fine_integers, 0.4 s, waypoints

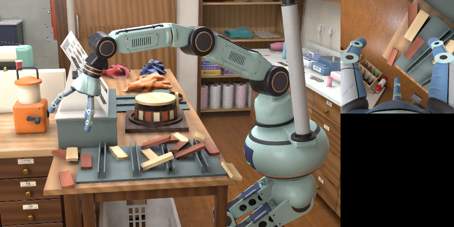R 671 307 177, 38 5 -92, -91 -13 -38, 142, tips 0 -79 146, 69 39 147, -69 39 147. Base. Camera 413 1728 633, -3 -95 -30, -100 3 0
67113,30690,17728,-21341,18473,-3665,14210,0,-7940,14646,6919,3942,14705,-6887,3936,14692,0,0,0

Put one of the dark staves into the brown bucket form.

67495,30369,6203,-21286,18331,-3723,14177,0,-7936,14644,6873,3956,14723,-6883,3929,14698,3,10,-1
